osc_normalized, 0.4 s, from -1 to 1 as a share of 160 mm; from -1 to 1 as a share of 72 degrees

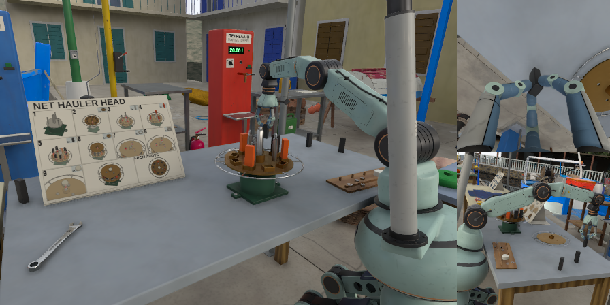R 616 -214 92, 0 0 -100, -15 99 0, 17, tips 0 -12 143, 18 6 145, -17 5 145. Base. Camera -240 896 403, 67 -67 -31, -70 -71 2

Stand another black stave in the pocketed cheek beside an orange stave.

[-0.348, 0.376, 0.258, 0.005, 0.000, -0.162, 0.97, 0.000, 0.000, 0.000, 0.000, 0.000, 0.000, 0.000, 0.000, 0.000, 0.000, 0.000, 0.000]
